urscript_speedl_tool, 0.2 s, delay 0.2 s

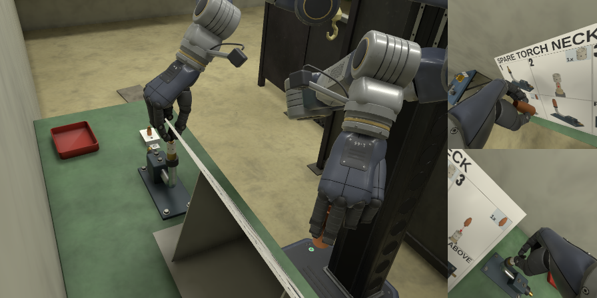R -89 418 638, 0 100 1, -80 0 -60, 0, tips 21 38 123, 16 56 125, 6 44 66, -10 41 58, -22 41 53. L 159 401 389, 0 100 0, 40 0 92, 17, tips 15 -30 124, 24 -62 126, 6 -61 126, -10 -43 56, -22 -42 51. Base. Camera 607, 2 58 82, 100 -4 0

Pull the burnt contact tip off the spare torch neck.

speedl(in_tool([0.003, 0.000, -0.002, 0.02, 0.02, -1.43]), a=5) # right
rq_move(255) # right
set_thumb([-0.004, -0.005, 0.002]) # right
set_index([0.005, -0.004, -0.004]) # right
set_middle([0.000, 0.000, 0.000]) # right
set_ring([0.000, 0.000, 0.000]) # right
set_little([0.000, 0.000, 0.000]) # right
speedl(in_tool([-0.001, 0.002, -0.001, 0.00, 0.00, 0.00]), a=5) # left
rq_move(250) # left
set_thumb([0.000, 0.000, 0.000]) # left
set_index([0.000, 0.000, 0.000]) # left
set_middle([0.000, 0.000, 0.000]) # left
set_ring([0.000, 0.000, 0.000]) # left
set_little([0.000, 0.000, 0.000]) # left
set_base([0.000, 0.000, 0.00])
